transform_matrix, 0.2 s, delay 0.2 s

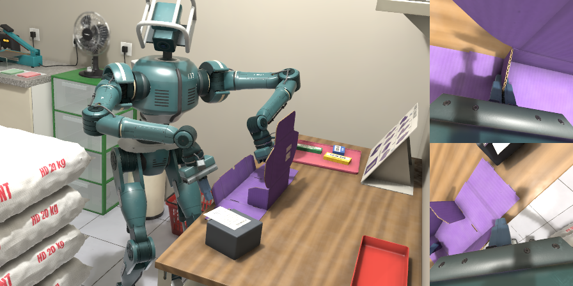R 583 -99 894, 26 32 -91, 6 -95 -31, 0. L 489 246 868, 38 25 -89, 55 -84 0, 2. Base. Camera 1725 -811 1569, -79 50 -34, 51 86 8
right matrix: 0.964 0.061 0.258 0.583 -0.025 -0.948 0.318 -0.099 0.264 -0.313 -0.912 0.894; gripper: 0.000
left matrix: 0.744 0.549 0.382 0.489 0.489 -0.836 0.248 0.246 0.455 0.003 -0.890 0.868; gripper: 0.002
base: 0.000 0.000 0.000

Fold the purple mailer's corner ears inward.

right matrix: 0.995 0.080 0.054 0.527 0.060 -0.951 0.302 -0.076 0.075 -0.298 -0.952 0.873; gripper: 0.001
left matrix: 0.752 0.545 0.370 0.489 0.490 -0.838 0.240 0.247 0.441 0.001 -0.897 0.862; gripper: 0.000
